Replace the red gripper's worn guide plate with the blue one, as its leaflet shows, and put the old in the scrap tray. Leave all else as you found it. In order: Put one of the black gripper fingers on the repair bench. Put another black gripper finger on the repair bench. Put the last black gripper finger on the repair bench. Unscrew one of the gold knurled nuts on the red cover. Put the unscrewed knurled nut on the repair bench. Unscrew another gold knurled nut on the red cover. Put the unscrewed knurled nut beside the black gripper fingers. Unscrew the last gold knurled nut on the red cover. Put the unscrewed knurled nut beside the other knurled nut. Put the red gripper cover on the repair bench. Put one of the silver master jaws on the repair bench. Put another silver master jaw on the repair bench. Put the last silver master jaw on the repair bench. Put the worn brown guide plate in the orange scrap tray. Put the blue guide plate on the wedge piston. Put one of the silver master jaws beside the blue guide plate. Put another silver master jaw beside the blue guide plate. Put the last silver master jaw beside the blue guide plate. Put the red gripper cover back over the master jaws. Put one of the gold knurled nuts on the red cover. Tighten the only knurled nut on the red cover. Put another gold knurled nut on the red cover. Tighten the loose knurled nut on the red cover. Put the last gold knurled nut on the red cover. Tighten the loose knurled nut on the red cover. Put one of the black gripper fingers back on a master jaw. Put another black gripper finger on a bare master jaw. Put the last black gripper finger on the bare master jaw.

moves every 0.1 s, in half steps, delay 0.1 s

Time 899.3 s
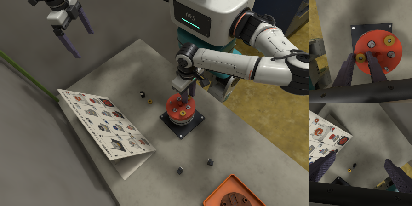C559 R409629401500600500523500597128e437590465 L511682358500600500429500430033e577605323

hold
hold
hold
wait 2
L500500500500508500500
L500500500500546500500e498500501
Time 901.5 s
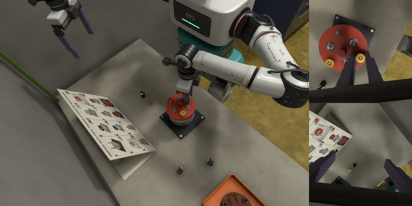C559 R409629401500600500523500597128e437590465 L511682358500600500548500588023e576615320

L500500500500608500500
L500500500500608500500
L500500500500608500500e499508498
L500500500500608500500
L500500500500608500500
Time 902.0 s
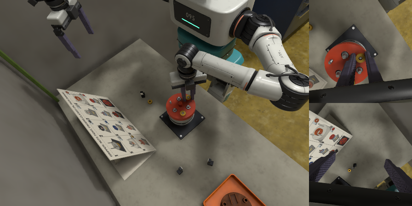C559 R409629401500600500523500597128e437590465 L511682358500600500599500514023e575618319

L500500500500608500500e499508498
L500500500500608500500
L500500500500608500500
L500500500500610500500
L500500500500610500500e501508498
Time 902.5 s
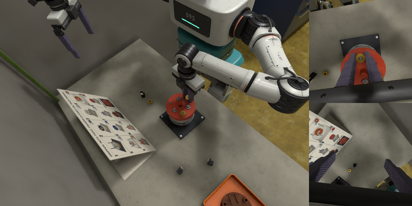C559 R409629401500600500523500597128e437590465 L511682358500600500554500416024e575621319

L500500500500610500500
L500500500500604500500
L500500500500564500500
L500500500500524500500
hold
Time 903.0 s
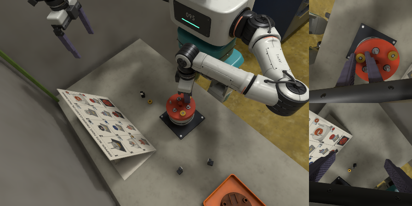C559 R409629401500600500523500597128e437590465 L511682358500600500469500405024e575624318

hold
L500500500500500500514
L500500500500500500510
hold
hold
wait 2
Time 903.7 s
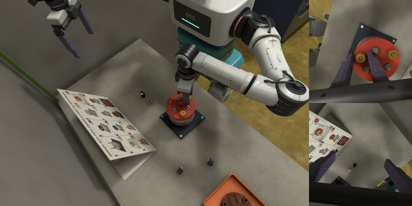C559 R409629401500600500523500597128e437590465 L511682358500600500467500406034e575624318

L500498500
L500484500e501486502
L498466501500496500500e497474505
L483460507500466500500
L466464513500434500500
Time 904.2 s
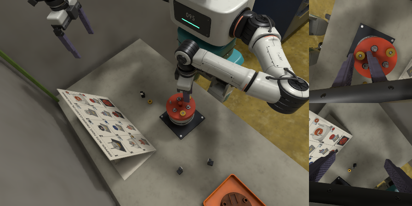C559 R409629401500600500523500597128e437590465 L510677358500600500472500404034e575621319

L449478520500418500500
L440496524500412500500
L436508523500410500500e435480520
L436514523500408500500e439480521
L438518525500408500500e442488522
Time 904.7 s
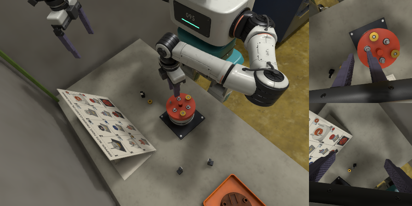C559 R409629401500600500523500597128e437591465 L497674363500600500542500409034e559615322

L438522525501410502500e444494523
L440526522499410502500e447496525
L442528522499410502500e447496527
L442532522501410502500
L444536521501408502500
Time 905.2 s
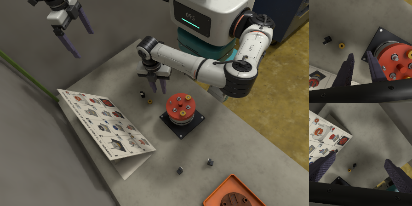C559 R409629401500600500523500597128e437590465 L478682370501600500599499483034e543612329

L447540520501408502500
L451542519501410502500
L455548516499410502500
L462554514499412502500e467514523
L475548509501426502500e477512516
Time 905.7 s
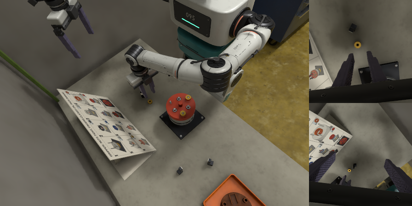C559 R409629401500600500523500597128e437590465 L464694375501600500576500565034e529616337

L489538505501444502500
L496522501501470502500
hold
L500500500
L501500502500500500500
hold
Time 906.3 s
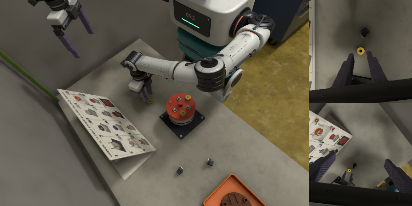C559 R409629401500600500523500597128e437590465 L462701376500600500549500587034e526619339

L500502500
L500516500
L502536499
L502550499
L500556500
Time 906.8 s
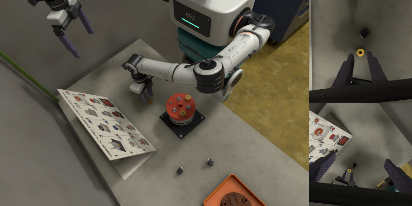C559 R409629401500600500523500597128e437590465 L462706376500600500549500587034e525621339

L500546500
L500530500
L500514500
hold
hold
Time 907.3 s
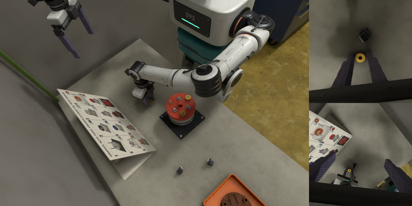C559 R409629401500600500523500597128e437590465 L462715376500600500549500587034e524626340

L500500500500500500466
hold
hold
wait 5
L500484500500494500500
L500466500500482500500
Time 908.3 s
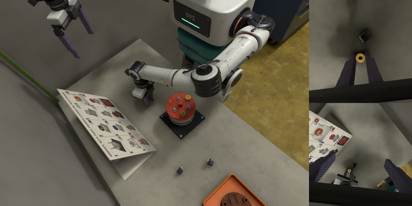C559 R409629401500600500523500597128e437590465 L462715376500600500549500587023e524626340

L503452497498454501500
L511446493500426500500
L514444490500416500500
L517446487500414500500e523456492
L523450484500412500500e528454490
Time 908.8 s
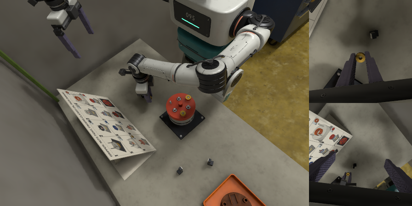C559 R409629401500600500523500597128e437590465 L464703375500600500501500600023e528618338

L526452483500412500500e530458490
L528454480499414498500e534462489
L529456476501414498500e535462491
L533458475501412498500
L533460475500412500500
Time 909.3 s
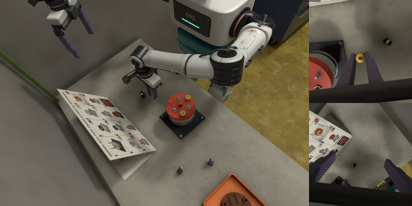C559 R409629401500600500523500597128e437590465 L471689369500600500426500567023e537606335

L534462474500414500500
L538464473499414498500
L538468471499414498500
L540470471499412498500
L542474470499412498500
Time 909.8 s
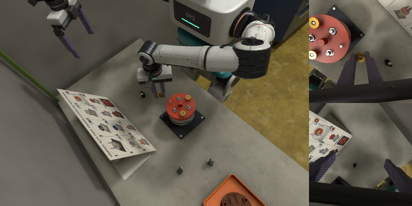C559 R409629401500600500523500597128e437590465 L481679362499600500401499490023e549597333

L541482468500416500500e549474497
L534498474500428500500e539482498
L524510483502446499500e523492500
L510510491499470498500e508496500
L501502498
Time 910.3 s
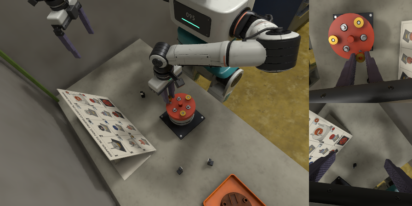C559 R409629401500600500523500597128e437590465 L491676355500600500432500427023e561592332

hold
hold
hold
L500502500
L500506500
L500506500
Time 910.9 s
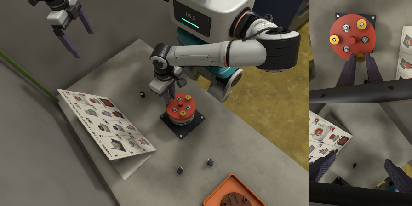C559 R409629401500600500523500597128e437590465 L491677355500600500435500424023e561592332

L498506501
L500508500
L500510500
L500510500
L500510500
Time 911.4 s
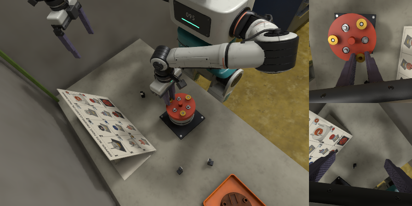C559 R409629401500600500523500597128e437590465 L491679355500600499435500424023e560592332

L500510500
L500508500
L500504500
L500502500
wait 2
L500502500500546500500
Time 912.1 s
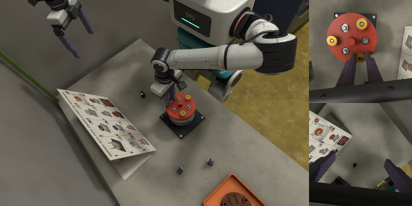C559 R409629401500600500523500597128e437590465 L491681355500600500435500424023e560593331

L500502500500592500500
L500502500502606499500
L500502500502608499500
L500502500500610500500e503520489
L500502500500610500500
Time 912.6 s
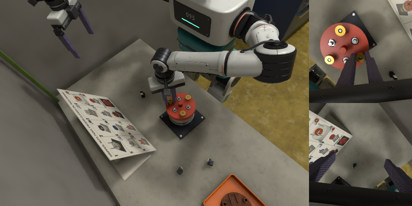C559 R409629401500600500523500597128e437590465 L491681355500600500401500489023e560599328

L500502500500608500500
L500502500500608500500
L500502500500608500500e500516494
L500502500500608500500
L500502500500608500500
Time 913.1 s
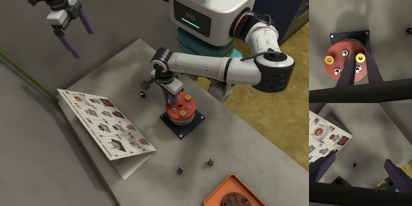C559 R409629401500600500523500597128e437590465 L491681355500600500440500580023e560604326

L500502500500608500500
L500502500500608500500e498514494
L500502500500608500500
L500502500500608500500
L500502500499608498500
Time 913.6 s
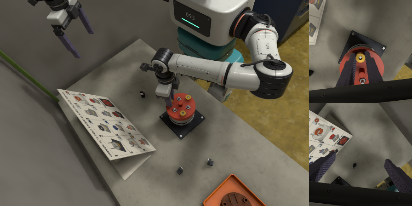C559 R409629401500600500523500597128e437590465 L491681355499600500539500592023e560609324

L500502500500608500500e498510499
L500502500500608500500
L500502500500608500500
L500502500500610500500
L500502500500610500500
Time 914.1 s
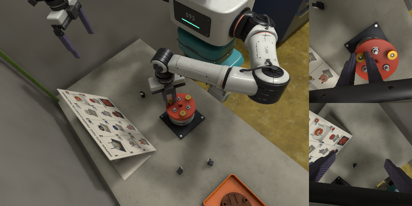C559 R409629401500600500523500597128e437590465 L491681355500600500599500513023e560613323

L500502500500608500500e498508499
L500502500500608500500
L500502500500608500500
L500502500500608500500
L500502500500608500500e499508498
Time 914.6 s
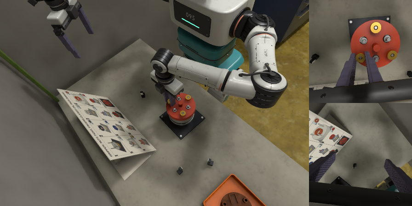C559 R409629401500600500523500597128e437590465 L491681355500600500561500420023e559617322

L500502500500608500500
L500502500500600500500
L500502500500562500500
hold
hold
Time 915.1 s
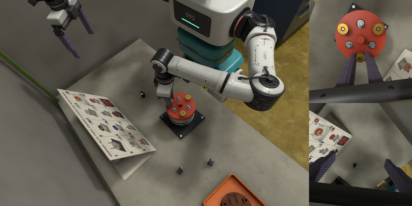C559 R409629401500600500523500597128e437590465 L491681355500600500477500403023e559620321

L500502500500500500500
hold
L500502500500500500514
L500502500500498500510
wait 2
L500500500500492500500
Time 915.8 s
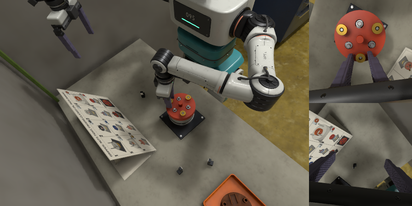C559 R409629401500600500523500597128e437590465 L491682355500600500475500403033e558620321

L500498500500454500500
L500498500500412500500e504488501
L500500500500394500500
L500500500500392500500
L500500500500392500500e503484503
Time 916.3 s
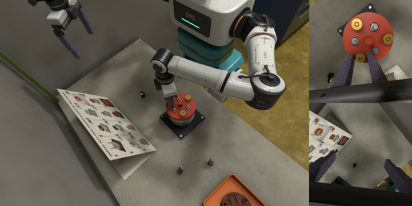C559 R409629401500600500523500597128e437590465 L491681355500600500521500402033e559618322

L500500500500392500500
L500500500500392500500
L500500500500392500500
L500500500500392500500e503482503
L500498500500392500500
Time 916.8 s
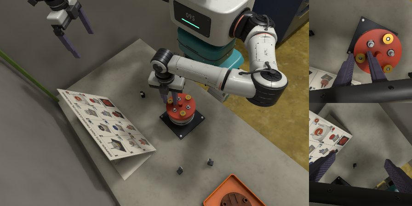C559 R409629401500600500523500597128e437591465 L491682355500600500598500478033e559615322

L500498500500392500500
L500500500500392500500
L500500500501392502500
L500500500501392502500e503482505
L500500500500392500500
